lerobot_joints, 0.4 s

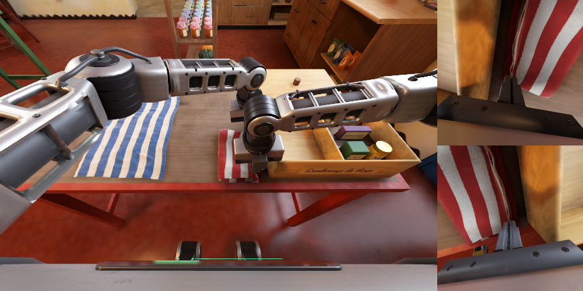R joints 82 31 -103 119 75 -86 89, 333 -107 837, 0 -14 -99, 1 -99 14, 2. L joints 82 -5 -99 60 91 -71 -115, 474 -103 837, 0 -14 -99, 0 99 -14, 2. Torso joints 393. Base. Head 0 54. Camera 113 0 1256, 58 0 -81, 0 -100 0
{"right_j1.pos": 82.0, "right_j2.pos": 31.3, "right_j3.pos": -102.9, "right_j4.pos": 118.7, "right_j5.pos": 75.4, "right_j6.pos": -86.4, "right_j7.pos": 89.3, "right_grip.pos": 2, "left_j1.pos": 81.6, "left_j2.pos": -5.2, "left_j3.pos": -99.0, "left_j4.pos": 59.6, "left_j5.pos": 90.5, "left_j6.pos": -71.5, "left_j7.pos": -115.1, "left_grip.pos": 2, "t1.pos": 393.3, "forward.pos": 0.0, "left.pos": 0.0, "turn_left.pos": 0.0, "pan.pos": 0.0, "tilt.pos": 54.3}

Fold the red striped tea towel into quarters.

{"right_j1.pos": 81.6, "right_j2.pos": 32.0, "right_j3.pos": -103.4, "right_j4.pos": 118.7, "right_j5.pos": 74.7, "right_j6.pos": -85.9, "right_j7.pos": 88.9, "right_grip.pos": 3, "left_j1.pos": 81.1, "left_j2.pos": -6.2, "left_j3.pos": -99.1, "left_j4.pos": 58.2, "left_j5.pos": 90.3, "left_j6.pos": -71.2, "left_j7.pos": -115.5, "left_grip.pos": 3, "t1.pos": 393.3, "forward.pos": 0.1, "left.pos": 0.0, "turn_left.pos": 0.0, "pan.pos": 0.0, "tilt.pos": 54.2}
